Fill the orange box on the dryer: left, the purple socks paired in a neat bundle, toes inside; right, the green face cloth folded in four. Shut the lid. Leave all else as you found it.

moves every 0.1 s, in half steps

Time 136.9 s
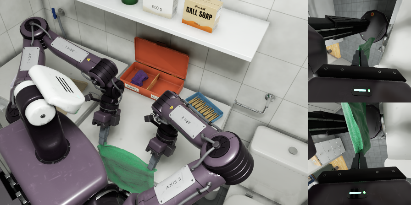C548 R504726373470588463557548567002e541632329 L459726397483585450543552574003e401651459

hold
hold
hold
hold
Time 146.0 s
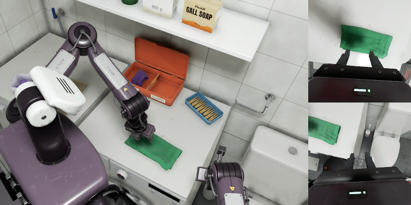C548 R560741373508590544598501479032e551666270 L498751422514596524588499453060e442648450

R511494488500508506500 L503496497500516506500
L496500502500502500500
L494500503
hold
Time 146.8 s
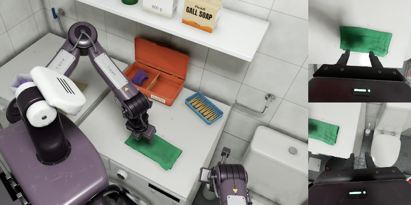C548 R561741373508590544597502478032e550666269 L498751422514596524587500451060e442648450

hold
hold
hold
L514532505501502499500
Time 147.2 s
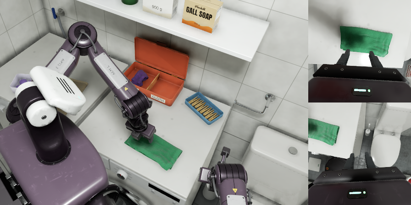C548 R560741373508590544598502478032e550666269 L498751423514596524587500451060e442648450

L531564514504506498500
L539578518504506498500
L537574519503506497500e534542491
L527566515
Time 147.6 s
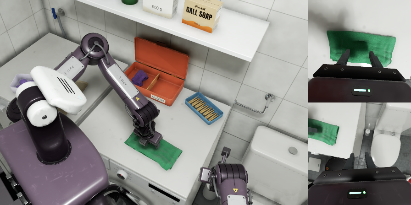C548 R561741373508590544598502478032e550666269 L507768427516595526585501447060e450657448

L519556510501504499500
L510546504
L501536501
L497520500
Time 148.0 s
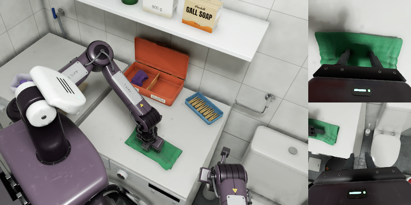C548 R560741373508590544598502478032e550666269 L509776428517595526584500446060e453664447

L496512499499500499490
L496512499500500500490
L496512499499500501490
hold
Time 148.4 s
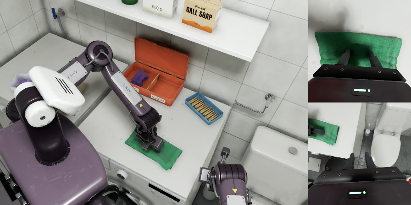C548 R560741373508590544598502478032e550666269 L509776427517595526584500446051e453664447

L494512500499500501490
L493512502499500501490
L493512502499500501490
L493512502499498501490
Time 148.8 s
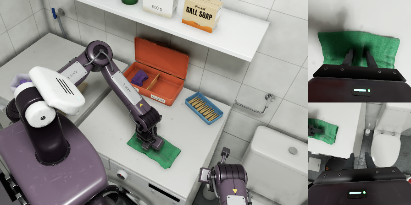C548 R560741372508590544598502478032e550666269 L509776428517595526584500446032e453664447

L494512500501498501490
L494512500501500501490
L493512499499500501490
L492512500499500501490
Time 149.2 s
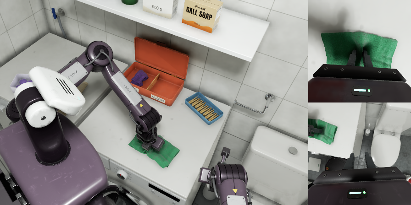C548 R560741372508590544598502478032e550666269 L509776427517595527584500446015e453664447

L492512500499500501490
L493512502499500501493
L494512500499500501493
L494512500499500501495
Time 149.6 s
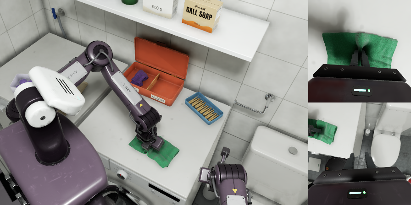C548 R560741373508590544598502478032e550666269 L509776428517595526584500446008e453664447

hold
hold
L496476504
L497442506
L500420508e483448500
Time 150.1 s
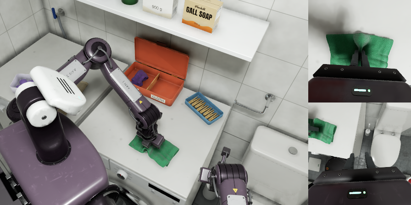C548 R561741373508590543598502478032e550666269 L509771428517595526584500446008e451660448

L500414506
L502414507
L503418511
L509430522501498499500
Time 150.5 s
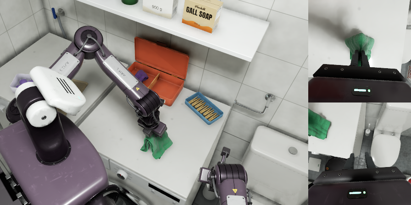C548 R560741372508590544598502478032e550666269 L510752430517595526584500446008e446649448

L515444534503498494500
L521458548504498490500
L525468560505496489500
L530478567507496487500e485496507
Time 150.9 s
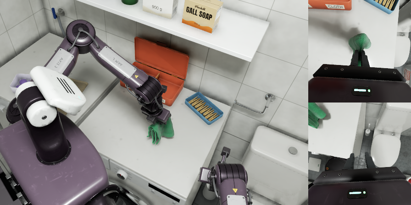C548 R560741373508590544598502478032e550666269 L515743440522593529585496448008e440646450

L531482571507496484500e485498507
L533482573507496484500
L534482574507496484500
L533484573505496483500
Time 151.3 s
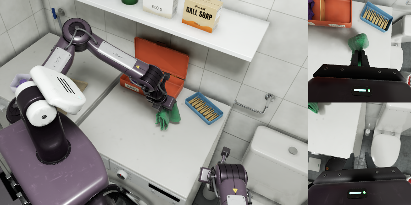C548 R560741373508590544598502478032e550666269 L523739456531589534586490449008e437646451

L530484567504496484500
L516488541503498491500
L503496514
hold
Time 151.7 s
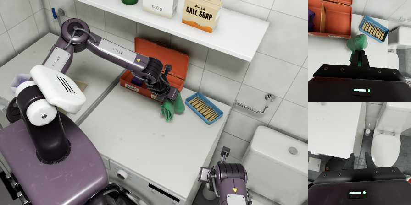C548 R560741373508590543598502478032e550666269 L527737466536586537586485451008e435647453

L497498497500500497500
hold
hold
hold
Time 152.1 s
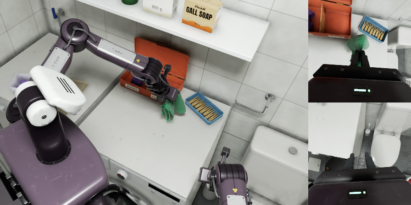C548 R560741373508590544598502478032e550666269 L527737466537585537586485450008e434647453

hold
hold
hold
hold
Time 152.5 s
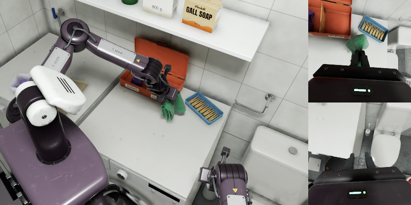C548 R560741373508590544598502478032e550666269 L527737466537585537586485450008e434647453

hold
hold
hold
hold
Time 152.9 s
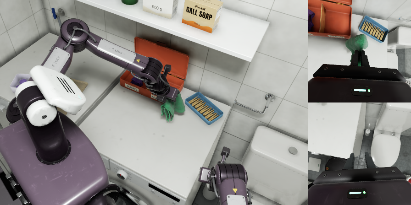C548 R560741373508590544598502478032e550666269 L527737466537586537586485450008e434647453

hold
hold
hold
hold
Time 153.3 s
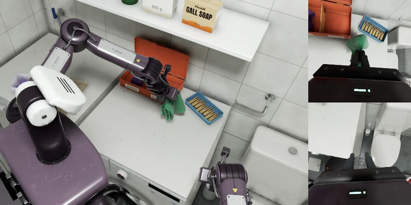C548 R560741373508590544598502478032e550666269 L527737466537586537586485450008e434647453

hold
hold
L515502534500500494500
L535504567497502489500
L541508581495502487500e503540511
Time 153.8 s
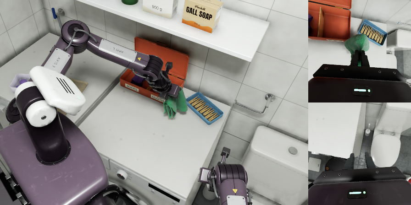C548 R560741372508590544598502478032e550666269 L531738473540584536585481450008e435650454

L538506581498502487500e507542510
L537504580498502487500e517532502
L537504577498504487500e524530498
L540504577498504487500
